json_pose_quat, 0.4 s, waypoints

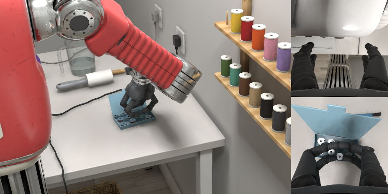R 515 -453 30, 29 10 -95, 30 -95 -1, 0, tips 18 -9 130, 18 4 130, -18 15 130, -18 -15 131. L 471 -6 245, 0 0 -100, 0 -100 0, 126, tips 18 74 147, 18 -74 147, -18 -74 147, -18 74 147. Camera -876 -155 878, 85 -20 -49, -27 -96 -6
{"right": {"position": [0.515, -0.453, 0.030], "rotation": [0.028, -0.976, -0.152, -0.152], "gripper": 0.000, "thumb": [0.018, -0.009, 0.130], "index": [0.018, 0.004, 0.130], "middle": [-0.018, 0.015, 0.130], "ring": [-0.018, -0.015, 0.131]}, "left": {"position": [0.471, -0.006, 0.245], "rotation": [0.000, -1.000, 0.000, 0.001], "gripper": 0.126, "thumb": [0.018, 0.074, 0.147], "index": [0.018, -0.074, 0.147], "middle": [-0.018, -0.074, 0.147], "ring": [-0.018, 0.074, 0.147]}}

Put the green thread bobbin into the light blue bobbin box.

{"right": {"position": [0.515, -0.453, 0.024], "rotation": [0.027, -0.976, -0.153, -0.152], "thumb": [0.018, -0.007, 0.130], "index": [0.018, 0.002, 0.129], "middle": [-0.018, 0.011, 0.129], "ring": [-0.018, -0.011, 0.129]}, "left": {"position": [0.471, -0.007, 0.245]}}
